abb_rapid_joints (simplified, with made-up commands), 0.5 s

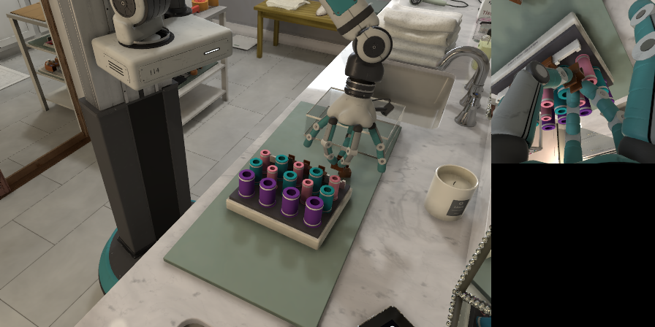R joints -20 41 95 -22 48 110, 612 131 133, 6 -27 -96, 26 -92 28, 15, tips 0 -15 146, 89 -29 145, 10 13 145, -9 12 146, -89 -29 145. Torso joints 771. Base. Camera 970 -501 672, -57 54 -62, 69 73 0
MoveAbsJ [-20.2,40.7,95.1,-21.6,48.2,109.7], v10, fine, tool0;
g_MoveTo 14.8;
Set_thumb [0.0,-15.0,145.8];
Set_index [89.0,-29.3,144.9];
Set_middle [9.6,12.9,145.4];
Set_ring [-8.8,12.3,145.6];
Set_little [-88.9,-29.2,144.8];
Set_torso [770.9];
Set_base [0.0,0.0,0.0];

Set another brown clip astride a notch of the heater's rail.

MoveAbsJ [-20.3,43.0,95.2,-22.2,45.7,112.4], v50, fine, tool0;
g_MoveTo 0.3;
Set_thumb [0.0,-7.2,141.7];
Set_index [89.1,-29.4,144.8];
Set_middle [7.4,8.1,143.1];
Set_ring [-7.1,7.6,143.1];
Set_little [-89.0,-29.2,144.7];
Set_base [0.1,0.0,0.0];
